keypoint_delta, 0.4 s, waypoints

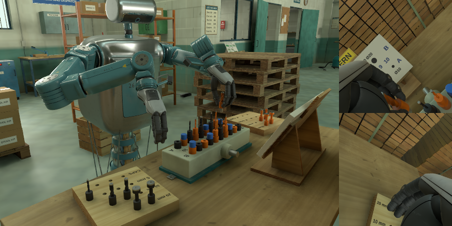R -39 278 719, 0 100 0, 27 0 -96, 28, tips 15 25 124, 24 68 125, 6 68 125. L 183 234 923, 0 100 1, -71 -1 71, 11, tips 15 -34 124, 24 -60 125, 6 -60 124. Base. Camera 1238, -1 28 96, 100 2 0

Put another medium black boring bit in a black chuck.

R447527426510501507490501494t500500500i500500500m499500500 L440518425510500492491500505t502485495i498509497m500507497 B499500500
